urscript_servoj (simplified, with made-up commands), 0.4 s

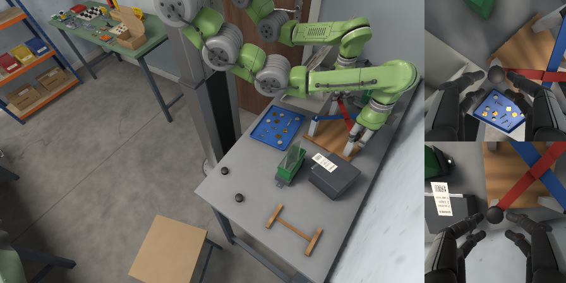R joints -24 35 10 54 137 124 79, 584 22 138, 0 0 -100, 16 99 0, 38, tips 18 -27 147, 18 27 146, -18 26 146, -18 -26 146. L joints -3 -33 69 68 131 132 -96, 422 183 137, -1 1 -100, 64 -77 -1, 38, tips 18 27 147, 18 -27 147, -18 -26 146, -18 26 146. Torso joints 820. Base. Camera 601 -597 817, -51 36 -78, 74 65 -18
right: servoj([-0.4118, 0.6065, 0.1826, 0.9499, 2.3881, 2.1600, 1.3870])
right: rq_move(179)
right: set_thumb([0.018, -0.027, 0.147])
right: set_index([0.018, 0.027, 0.146])
right: set_middle([-0.018, 0.026, 0.146])
right: set_ring([-0.018, -0.026, 0.146])
left: servoj([-0.0501, -0.5754, 1.2042, 1.1898, 2.2924, 2.3008, -1.6684])
left: rq_move(179)
left: set_thumb([0.018, 0.027, 0.147])
left: set_index([0.018, -0.027, 0.147])
left: set_middle([-0.018, -0.026, 0.146])
left: set_ring([-0.018, 0.026, 0.146])
set_torso([0.820])
set_base([0.000, 0.000, 0.0000])

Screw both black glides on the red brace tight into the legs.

right: servoj([-0.4426, 0.5841, 0.2582, 0.8793, 2.4016, 2.1356, 0.4756])
right: set_middle([-0.018, 0.026, 0.147])
left: servoj([-0.0599, -0.4367, 1.0285, 1.2807, 2.2389, 2.3893, -0.7748])
left: rq_move(178)
left: set_index([0.018, -0.027, 0.146])
left: set_ring([-0.018, 0.026, 0.147])
